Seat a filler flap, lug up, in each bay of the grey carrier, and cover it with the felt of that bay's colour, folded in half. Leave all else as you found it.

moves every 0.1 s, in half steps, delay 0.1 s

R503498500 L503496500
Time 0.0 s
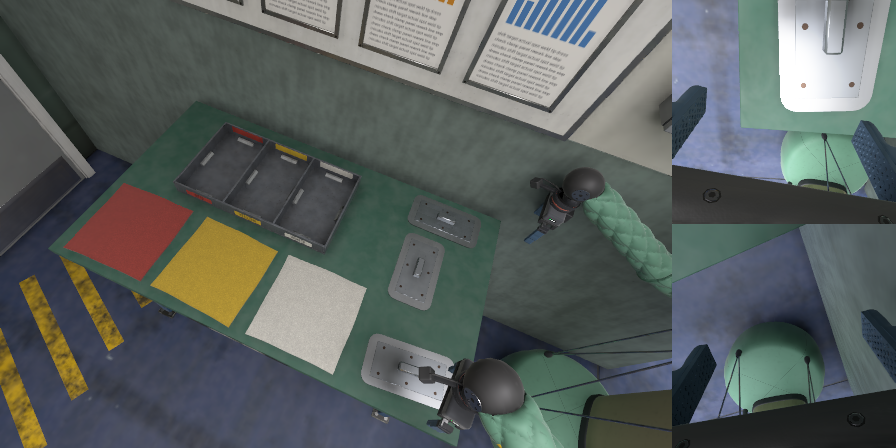C559 R676711384500600500552500585110e780700326 L580696266500600500552500585110e643640156

B500501500
B500503499
B501506497
B502509495
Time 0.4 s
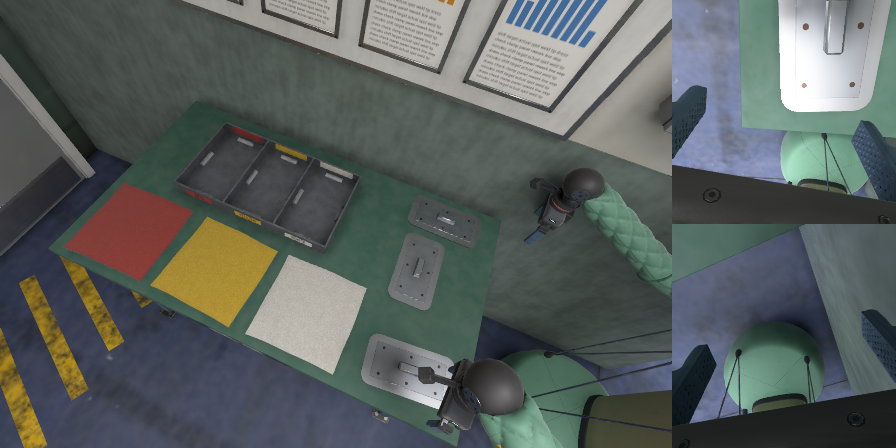C559 R676711384500600500552500585110e780700326 L580696265500600500552500585110e642640155

B502512494
B502515493
B502518492
B503521490
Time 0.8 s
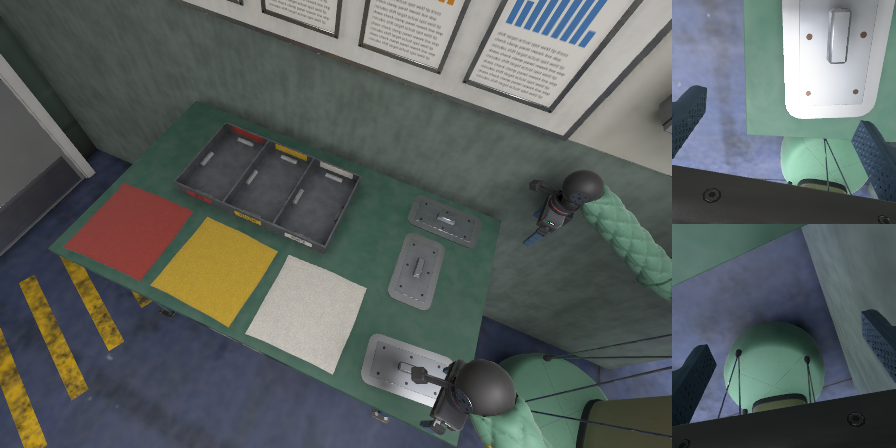C559 R675711382500600500554500584110e777700322 L577696265500600500554500584110e637640154

B504524488
B504527487
B504530486
B505533485
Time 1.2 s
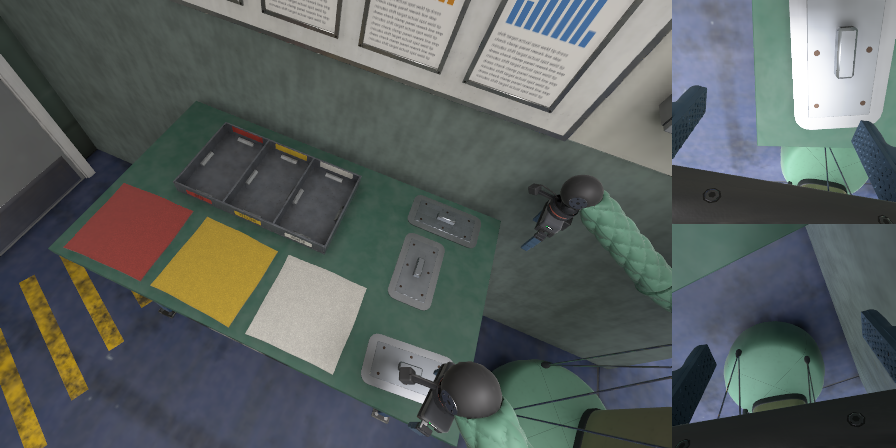C559 R672711377500600500557500582110e773700315 L570696264500600500557500582110e628640151

B506535484
B506538483
B506540481
B506542480
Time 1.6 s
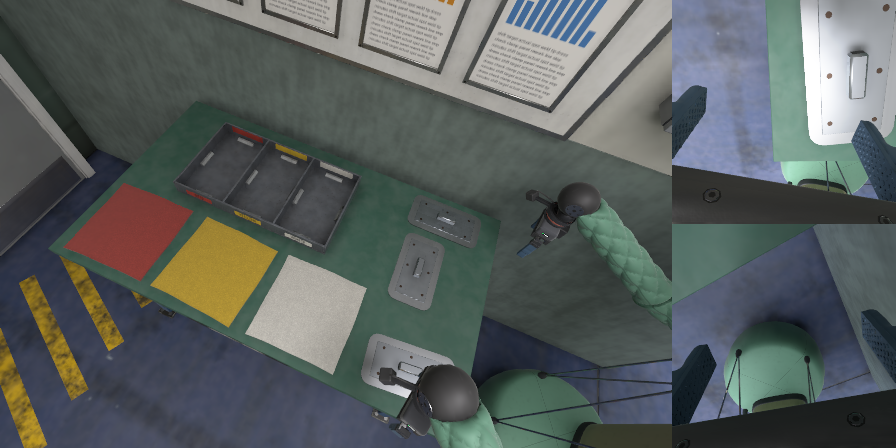C559 R668711371500600500561500580110e766700305 L560696263500600500561500580110e613640148

B507544479
B507545479
B508547478
B508550476
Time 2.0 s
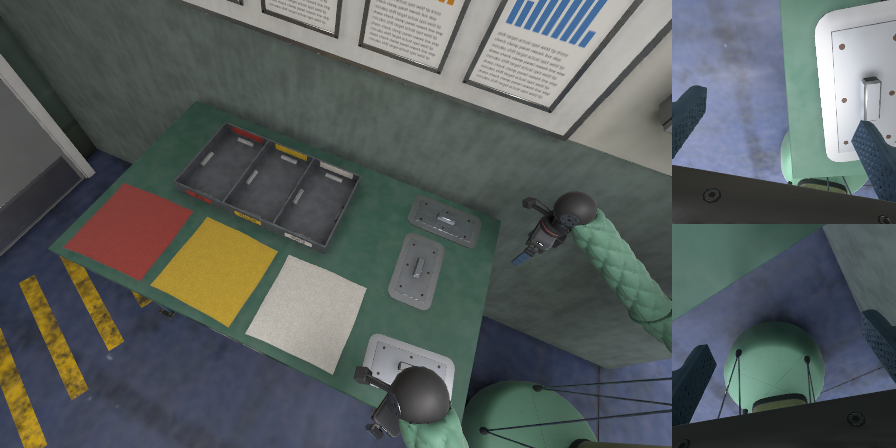C559 R663711364500600500565500576110e757700292 L548696262500600500565500576110e595640144

B508550476
B508553475
B509553476
B509555474
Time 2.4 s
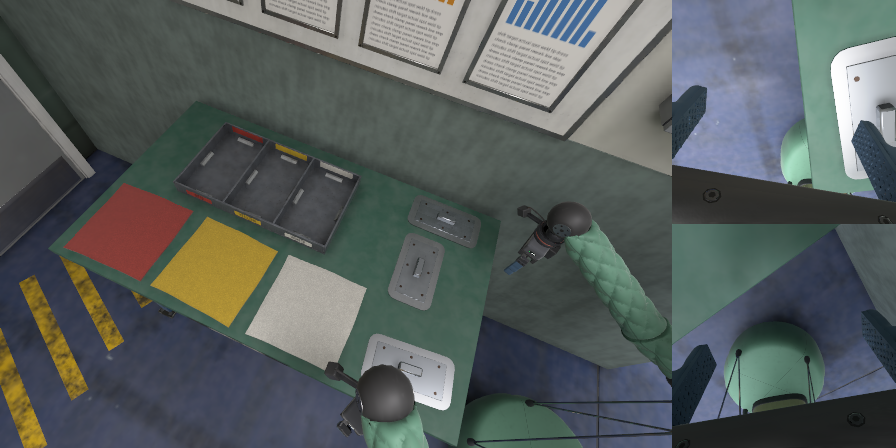C559 R656711356500600500571500571110e745700278 L534696262500600500570500571110e573640141

B509555474
B509557473
B509557473
B509557473
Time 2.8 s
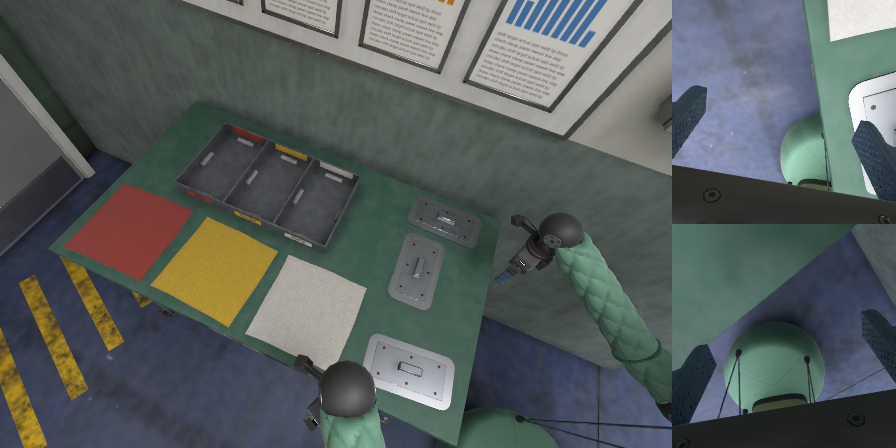C559 R649711349500600500575500566110e730700263 L521696264500600500575500566110e549640140

B510557474
B510559473
B509557473
B509556473
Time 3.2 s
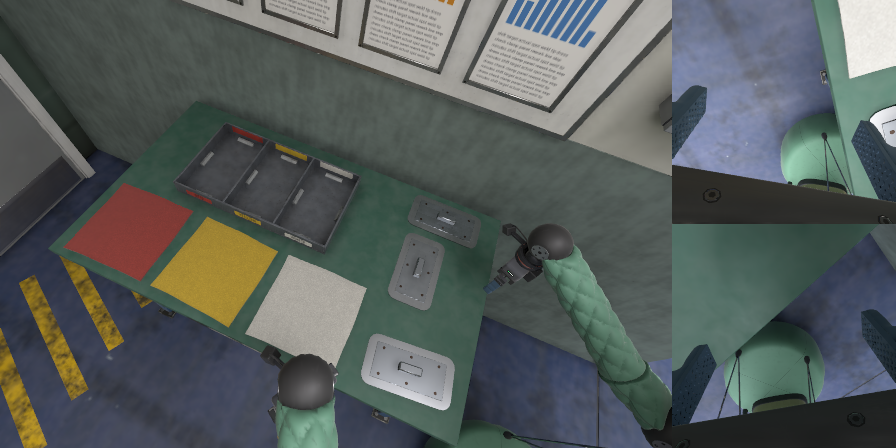C559 R639711341500600500580500560110e714700249 L506696266500600500580500560110e524640141

B509556473
B509556474
B509554475
B509555474
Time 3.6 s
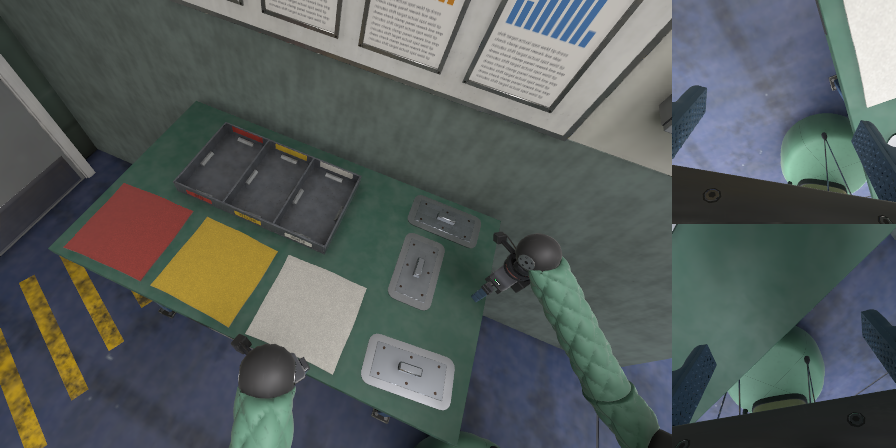C559 R630711334500600500584500554110e698700237 L491696269500600500584500554110e500640143

B509553475
B508551476
B508550477
B508549477
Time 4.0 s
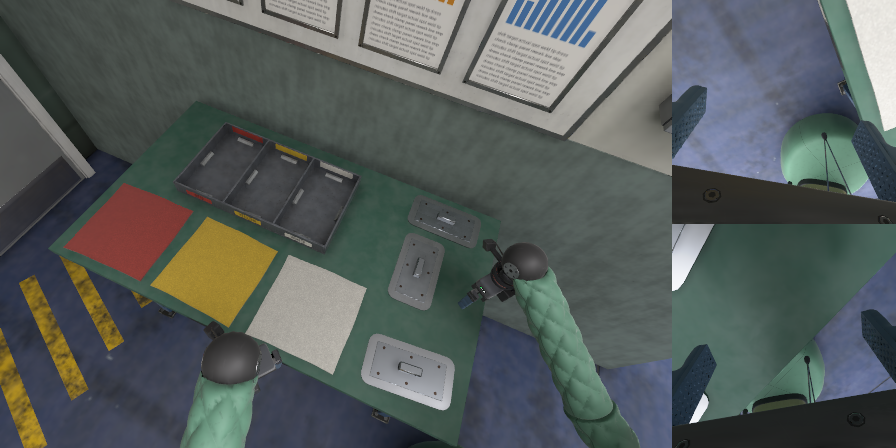C559 R621711328500600500588500547110e681700226 L478696274500600500588500548110e477640147

B508548477
B507546478
B507543480
B507541481
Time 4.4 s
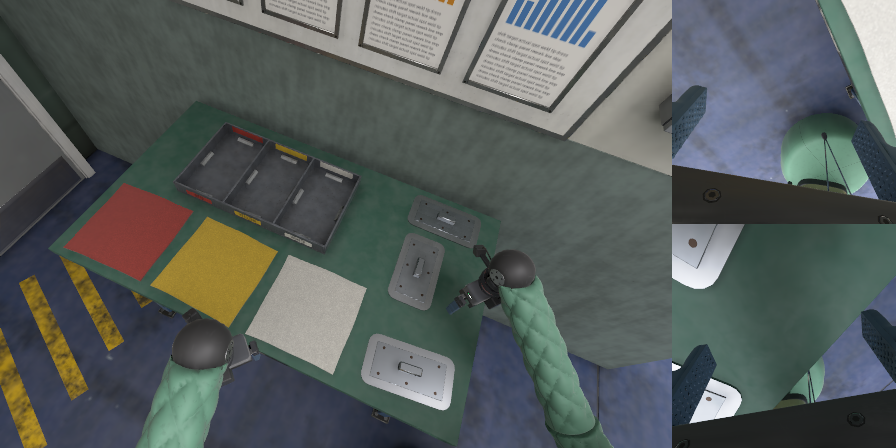C559 R611711323500600500591500541110e666700218 L464696279500600500591500541110e457640152

B506539482
B505536483
B505534484
B505531485
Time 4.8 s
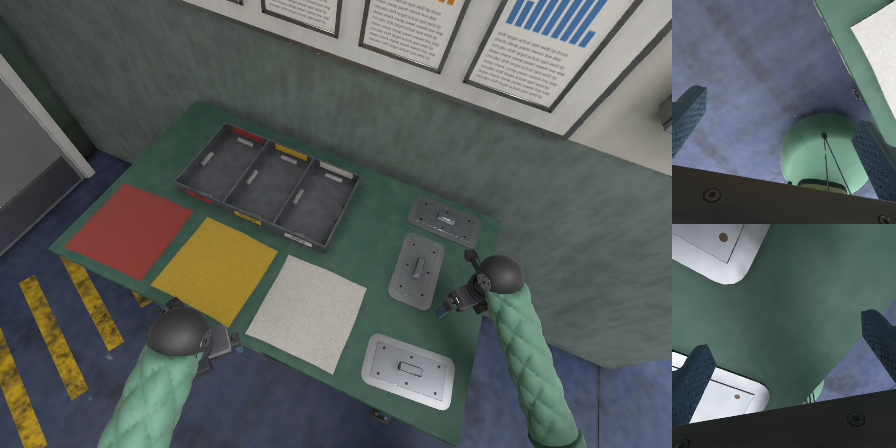C559 R605711320500600500593500537110e653700211 L456696283500600500593500537110e440640157

B505529486
B504526488
B503524489
B503520490
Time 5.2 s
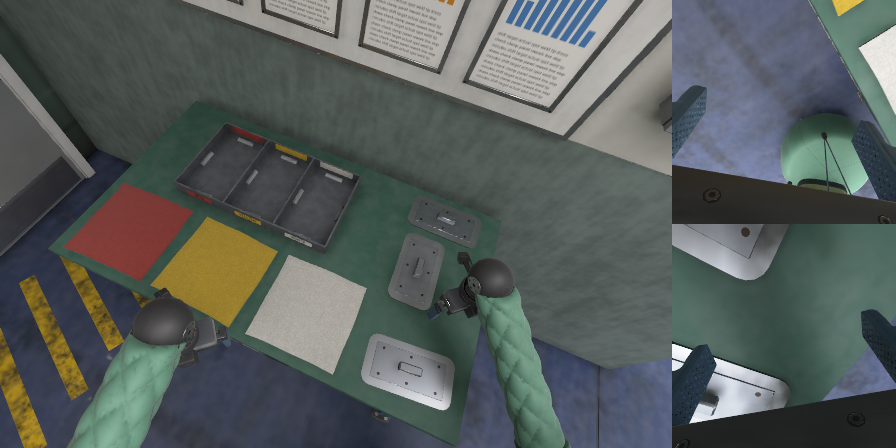C559 R599711318500600500594500533110e643700207 L449696286500600500594500533110e428640162

B503517492
B502514494
B501511495
B501508496
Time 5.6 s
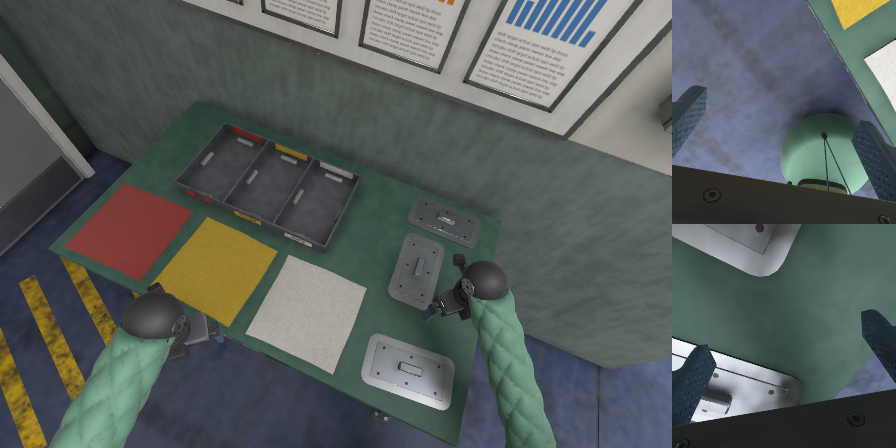C559 R596711316500600500595500531110e637700205 L445696289500600500595500531110e421640165

B501505497
hold
B501502499
B501505498
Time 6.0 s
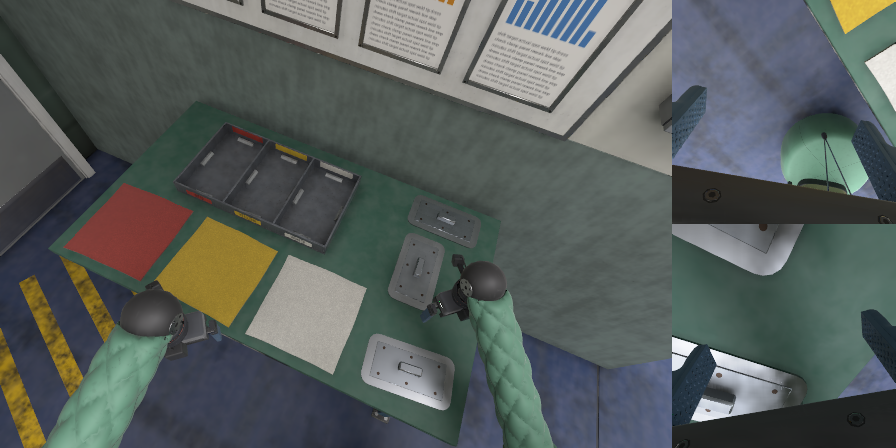C559 R595711316500600500595500530110e635700204 L444696290500600500595500530110e419640166

B502508496
B503510495
B504513494
B505517492
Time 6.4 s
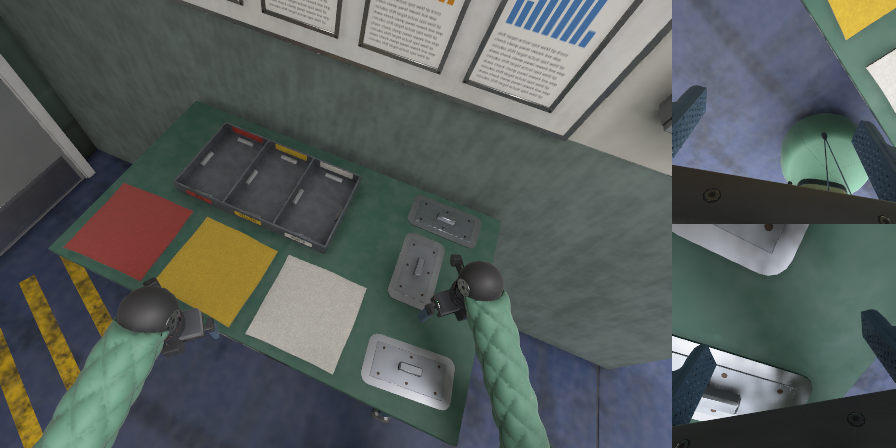C559 R593711316500600500596500529110e632700204 L442696291500600500596500529110e416640167

B506520490
B507523489
B508525488
B509529486
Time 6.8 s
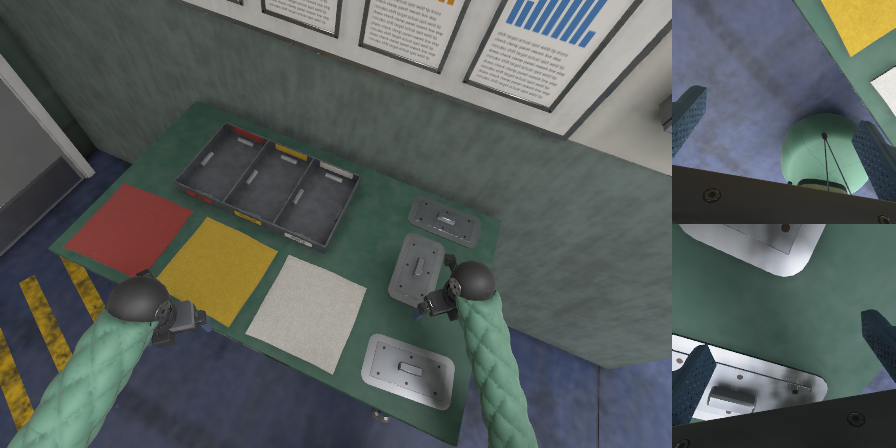C559 R588711316500600500597500526110e625700203 L437696296500600500597500526110e408640172

B510531485
B511534483
B512536482
B512539481
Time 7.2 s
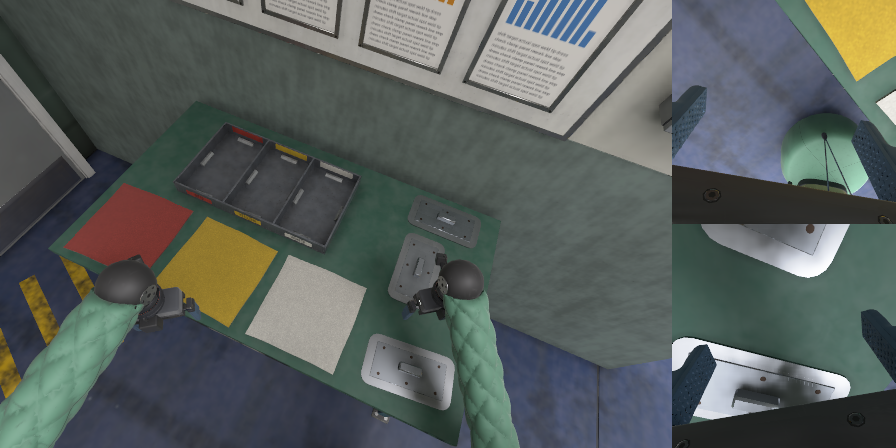C559 R582711316500600500598500522110e614700202 L429696303500600500598500522110e395640180

B513541481
B514543480
B515546478
B515547477
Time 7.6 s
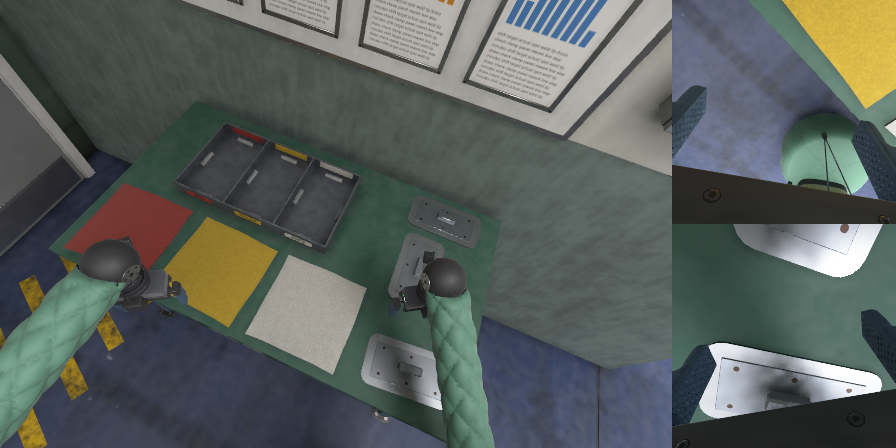C559 R573711317500600500599500516110e598700201 L420696312500600500599500516110e380640192

B515548477
B517551475
B517551475
B517553474
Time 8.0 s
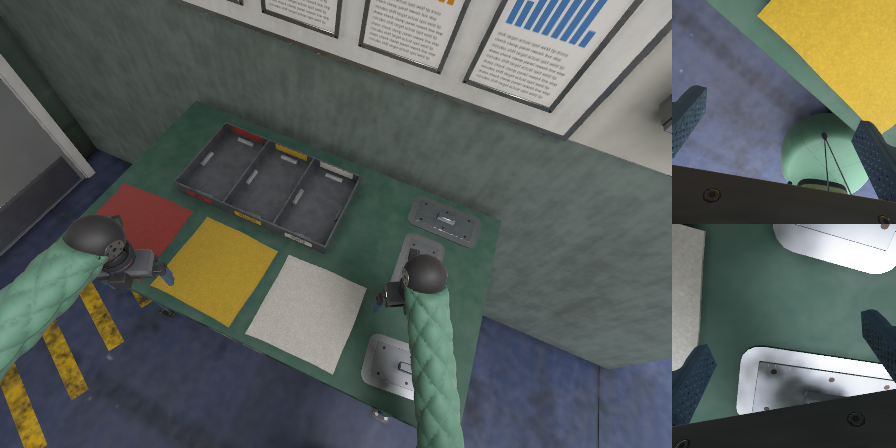C559 R563711318500600500600500509110e581700201 L410696325500600500600500509110e362640207

B517554474
B518555473
B519556473
B519557473
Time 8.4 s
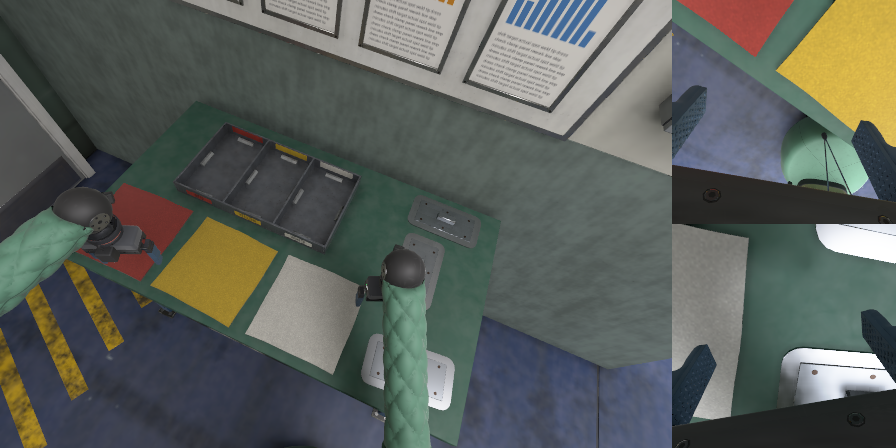C559 R552711321500600500600500501110e561700202 L400696339500600500600500501110e343640225

B518557472
B518556472
B519556473
B519556473
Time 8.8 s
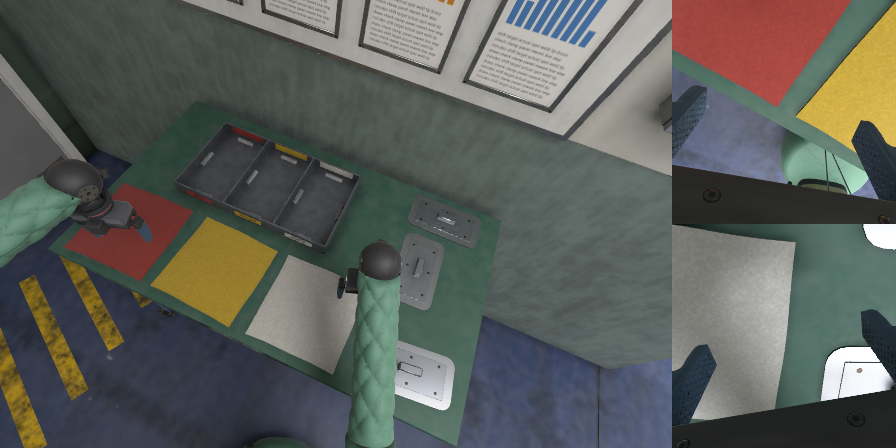C559 R542711324500600500600500494110e540700206 L391696353500600500600500494110e324640246

B518556473
B518555473
B518554473
B518555473
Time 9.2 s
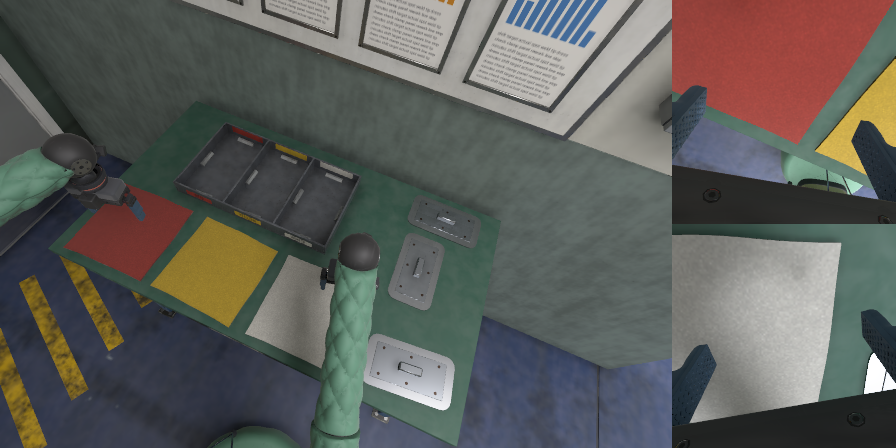C559 R529711329500600500599500486110e520700210 L382696371500600500599500486110e308640267

B517554474
B517552475
B517552475
B516550476
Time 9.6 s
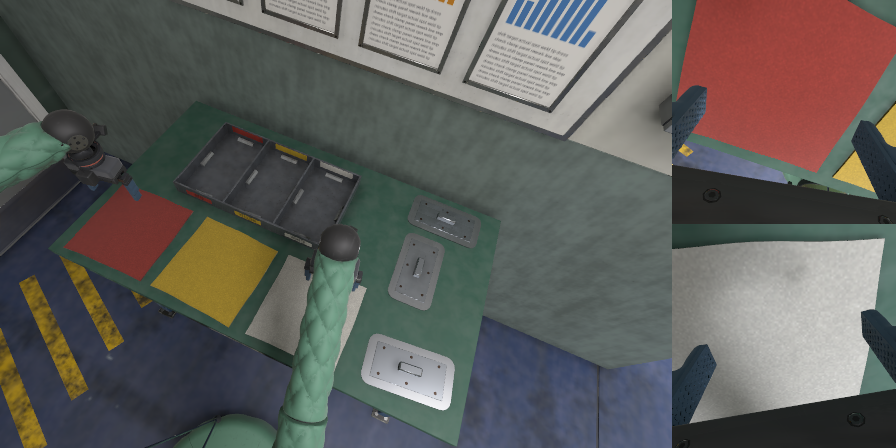C559 R521711333500600500598500479110e501700217 L376696385500600500598500479110e294640289

B516549476
B515545478
B514544478
B513541480
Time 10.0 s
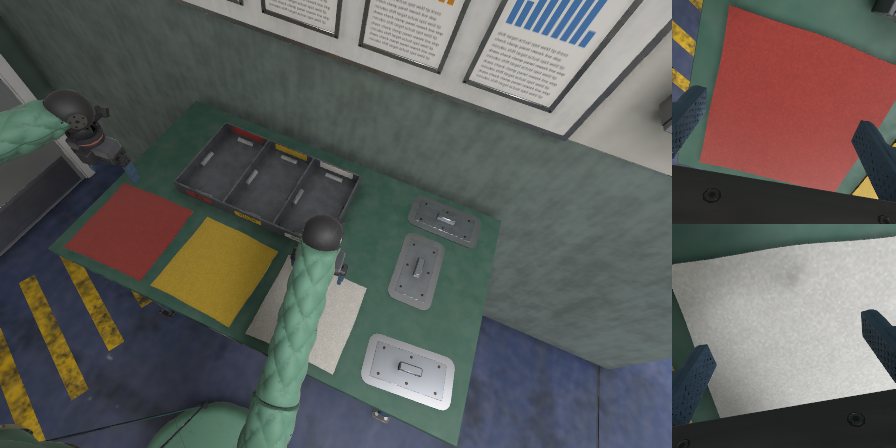C559 R511711339500600500596500472110e484700223 L371696401500600500596500472110e282640310

B513540481
B512537482
B511536483
B510533484
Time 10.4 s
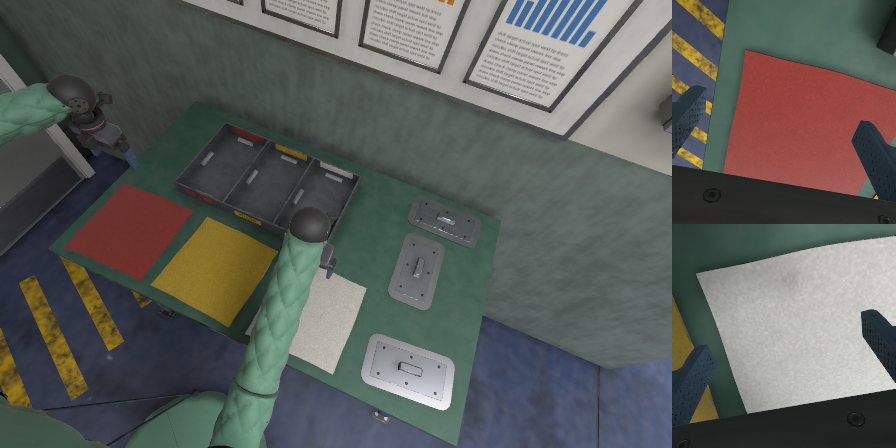C559 R505711343500600500594500467110e470700230 L368696412500600500594500467110e274640327

B509529486
B509527487
B508524488
B507522489
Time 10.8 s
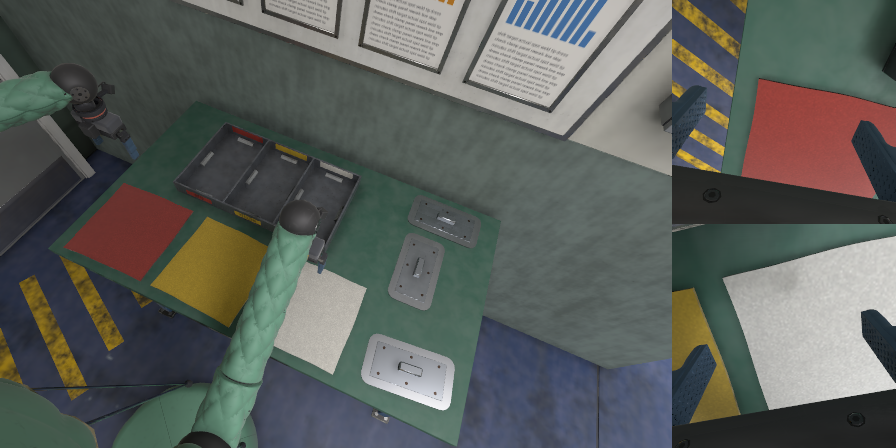C559 R499711347500600500593500463110e460700235 L366696421500600500593500463110e268640341

B505518491
B504515493
B504512494
B503509496
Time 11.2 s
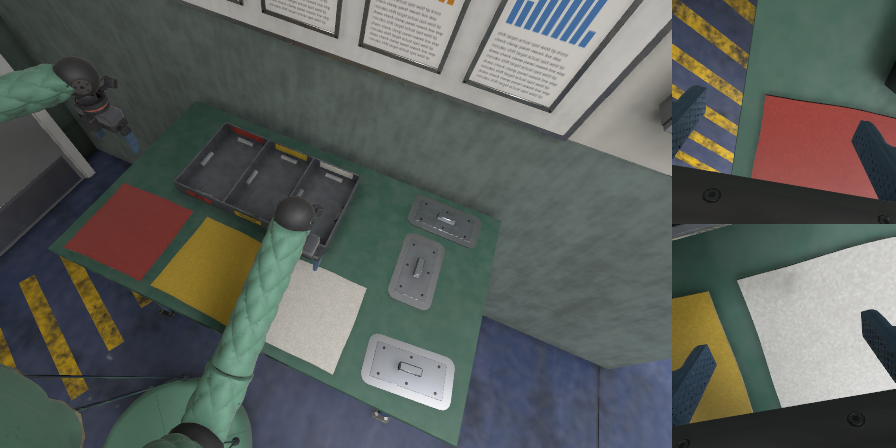C559 R496711350500600500592500460110e454700238 L365696428500600500592500461110e265640350

B502506497
hold
hold
hold
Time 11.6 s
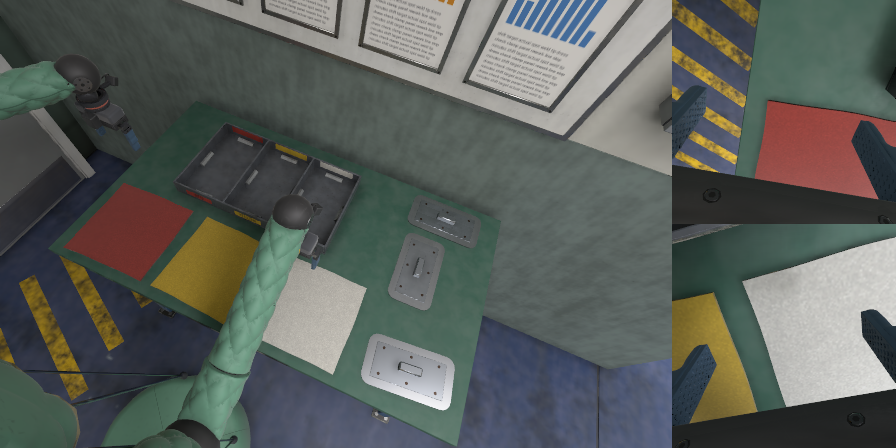C559 R495711350500600500592500460110e452700240 L365696430500600500592500460110e264640353

hold
hold
hold
R518498484500490500460 L508482479500506500500
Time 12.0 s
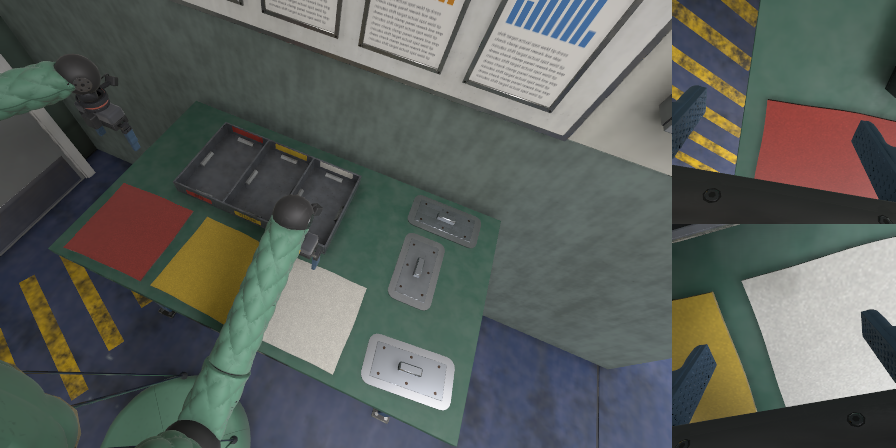C559 R496711350500600500592500460110e452700240 L365696429500600500592500460110e264640353

R537498467500478500460 L519464459500514500500
R555498451500468500460 L529446439500522500500
R563498444501462501473 L537438427500528500500
R566498442501460501500 L537434421500530500500
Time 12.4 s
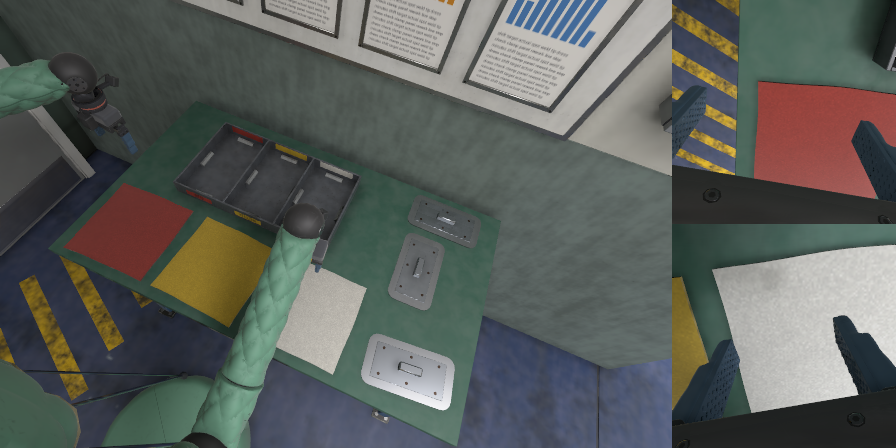C559 R503711344500600500597500476070e460700234 L369688421500600500586500450110e263638353

R564498443500460500500 L539436423500528500500
R566498444500460500500 L536434426500528500500
R566498444500460500500 L534440430500526500500
R564498443500460500500 L528450441499522501500
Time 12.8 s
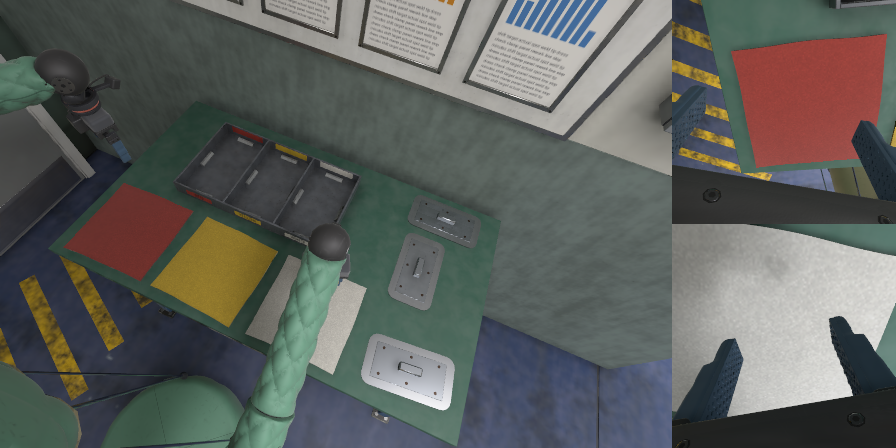C559 R517711332500600500600500504066e476699221 L376676406500600501574500433110e262636354

R567498440500458500500 L523462453499516501500
R566498444500460500500e570476446 L511478474500510500500
R567498443500460500500e567474446
R566498442500460500500
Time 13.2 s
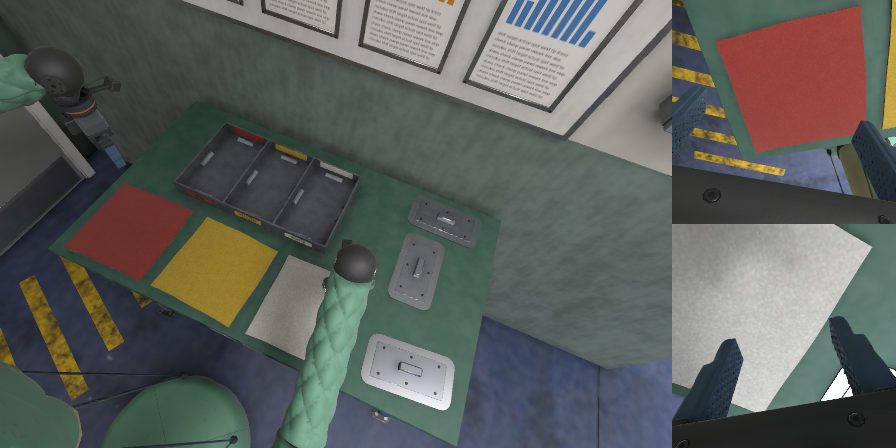C559 R530711321500600500594500534066e491695208 L380669398500600501567501426110e263635356

R566498442500460500500
R566498444500460500500
R567498443500460500500
R566498442500460500500e589438432
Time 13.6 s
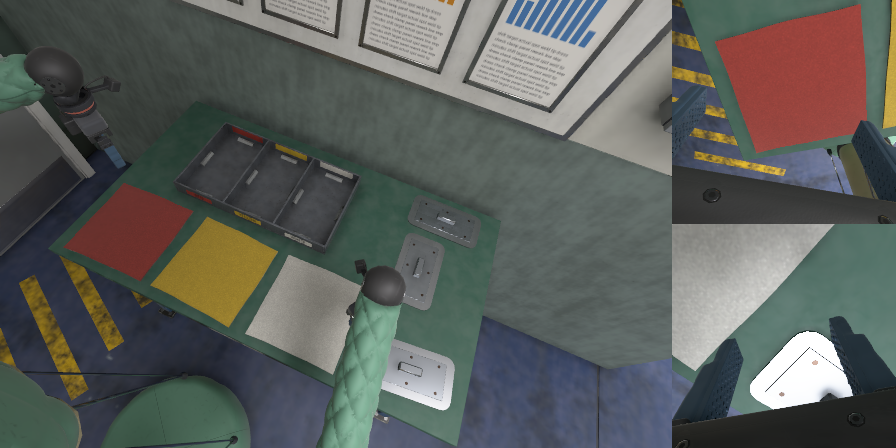C559 R544711309500600500580500560066e506687194 L380670398500600500567500426110e263635355

R564498443500460500500e593428430
R566498442500460500500e582430435
R566498442501460501500e561438446
R563498444501460501500e549444453
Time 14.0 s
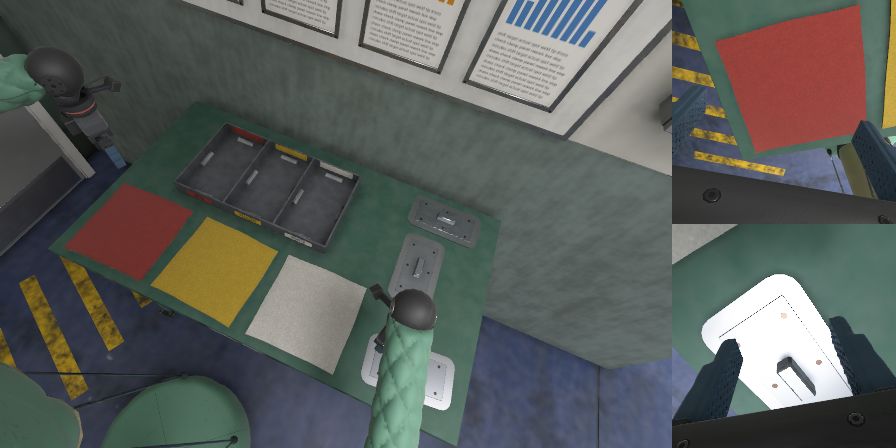C559 R558711298500600500560500580066e523674178 L380669398500600500567500426110e263635356

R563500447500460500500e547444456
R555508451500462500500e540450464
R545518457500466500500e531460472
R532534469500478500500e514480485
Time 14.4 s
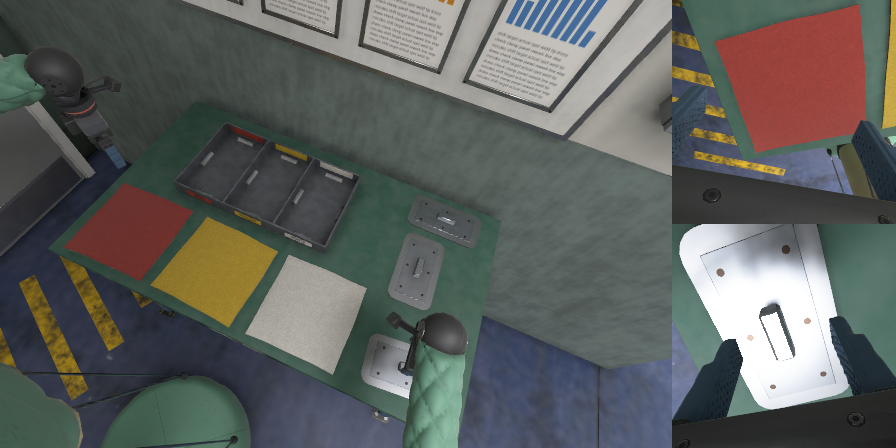C559 R570712287500600500536500593066e532662168 L380669398500600500567500426110e263635356

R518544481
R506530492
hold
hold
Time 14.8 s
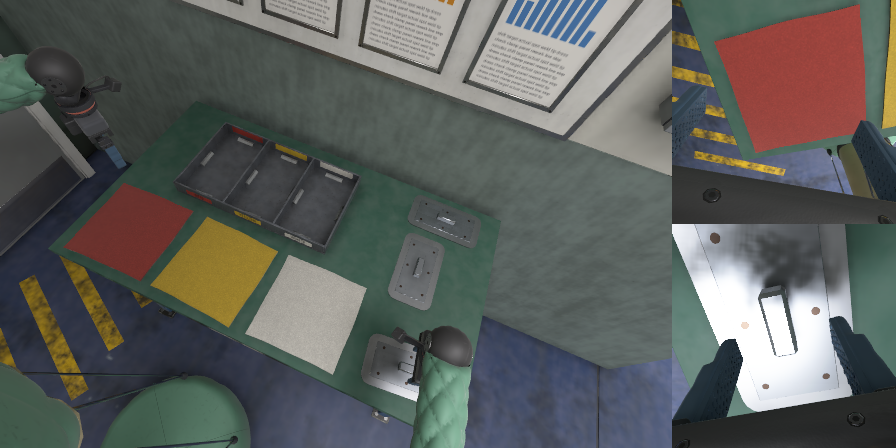C559 R574720284499600500529500596066e533659165 L380669398500600500567500426110e263635356

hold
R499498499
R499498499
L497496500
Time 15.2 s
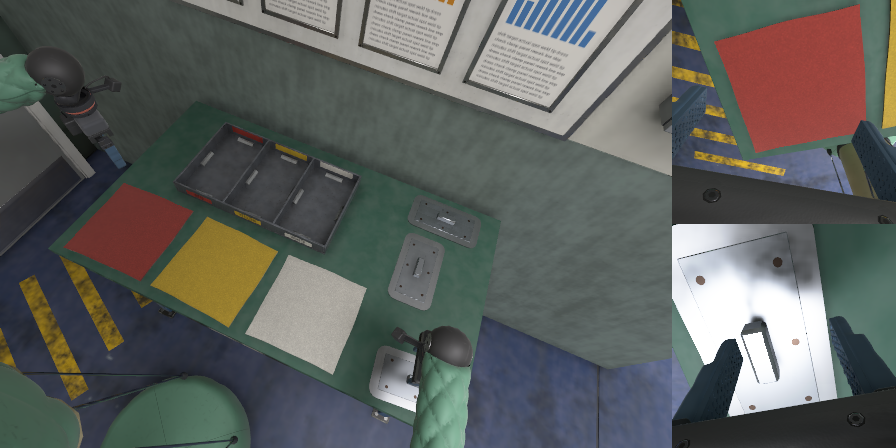C559 R574720284500600500529500596066e533659165 L380669398500600500567500426110e263635356

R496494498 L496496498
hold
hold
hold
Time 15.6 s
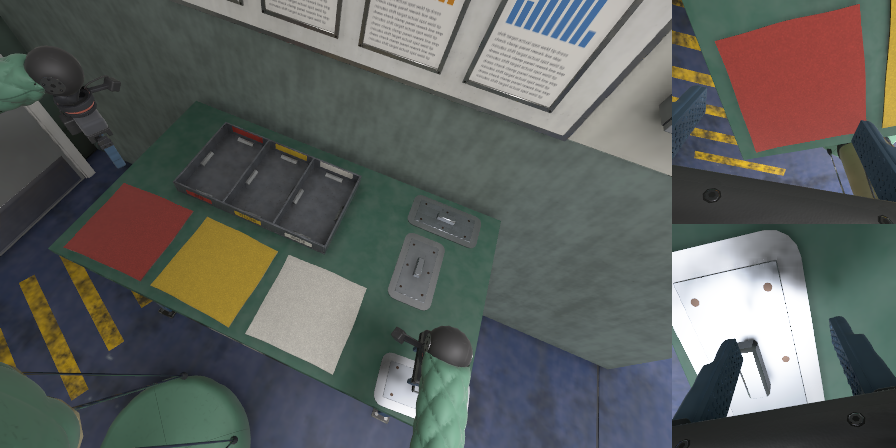C559 R574719284500600500529500596066e533659164 L380669398500600500567500426110e263635355

R510500478
R521502457500502500500
R528506441
R528510441501502499500e488488468
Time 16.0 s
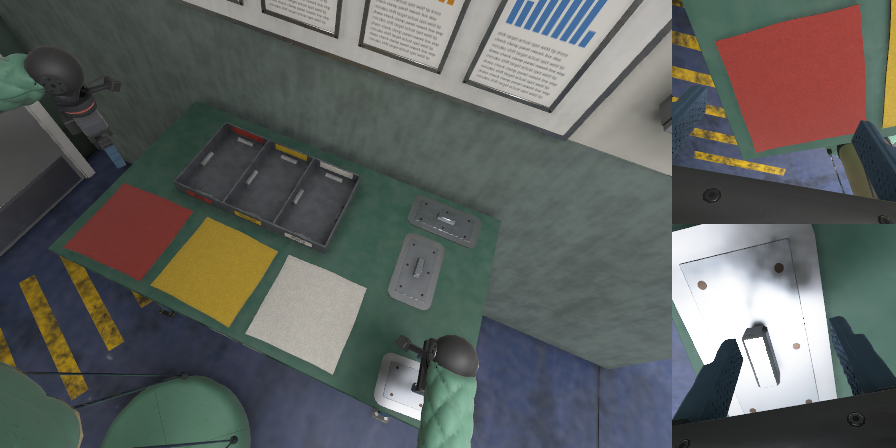C559 R576720280500600500530500595066e533657161 L380669398500600500567500426110e263635356

R523520453
R511530474
R503534489
R500530497
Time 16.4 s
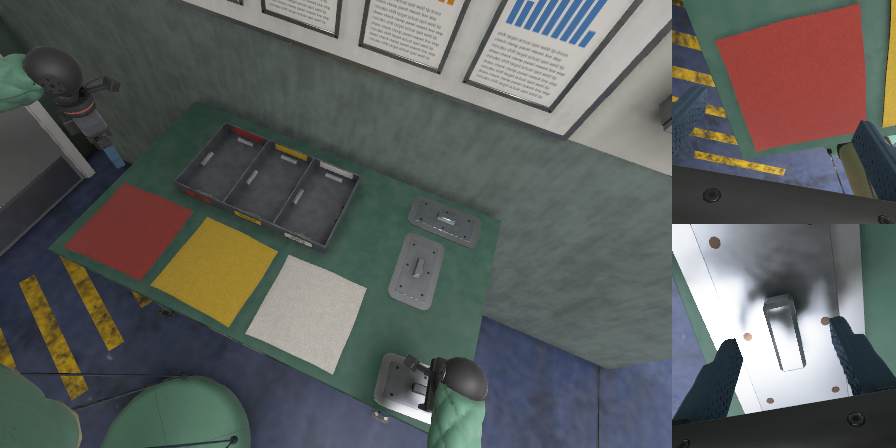C559 R581725271500600500531500595066e530656156 L380669398500600500567500426110e263635355

R499518499
hold
L497496497
R497496500500500500460
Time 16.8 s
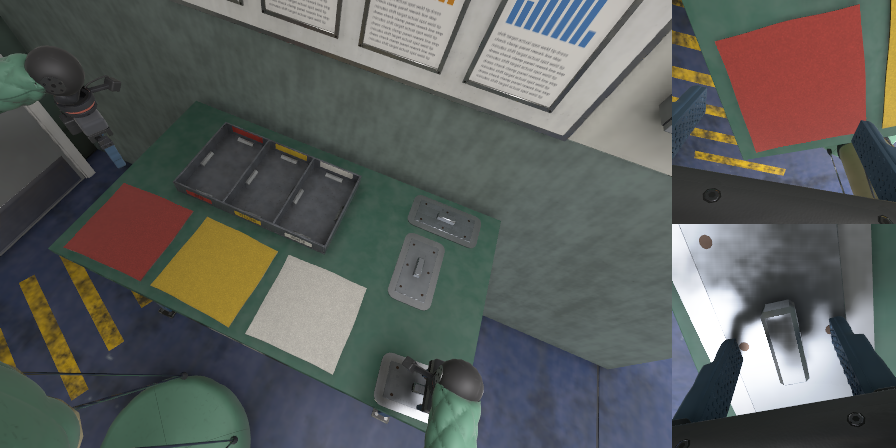C559 R581729270500600500531500595066e529656156 L380669398500600500567500426110e263635356

R497496500500500500460
R499496499500500500460
R499496499500500500460
R499496499500500500460
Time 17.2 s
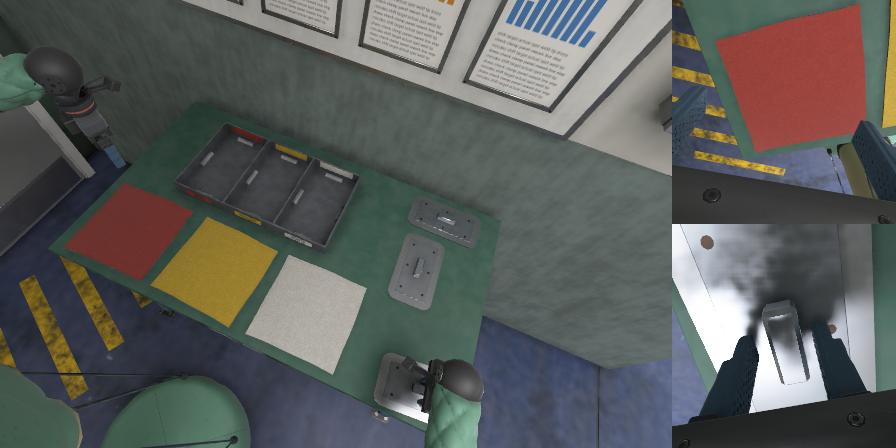C559 R581729270500600500531500595030e529656156 L380669398500600500567500426110e263635356

hold
R497492500
R496468501
R495438507500502500500e512492505
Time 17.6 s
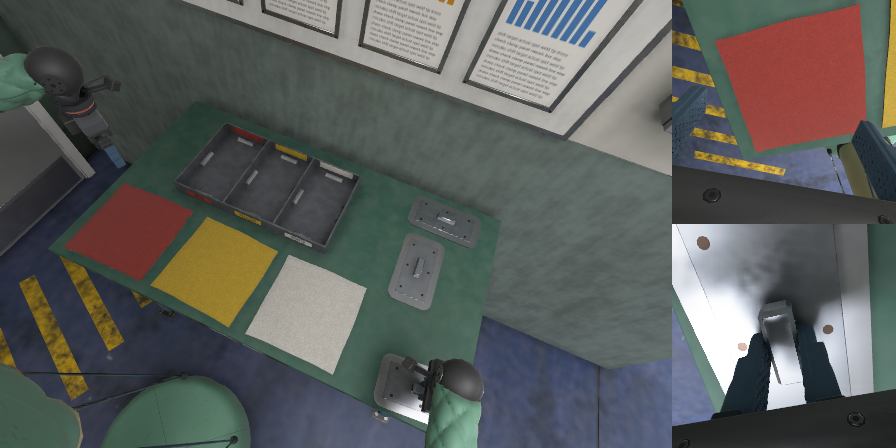C559 R581729271500600500531500595021e529656156 L380669398500600500567500426110e263635356

R487416522499506499500e516496515
R473414542500512500500e517508531
R462430566500522500500e511530554
R455456582500532500500e500550578
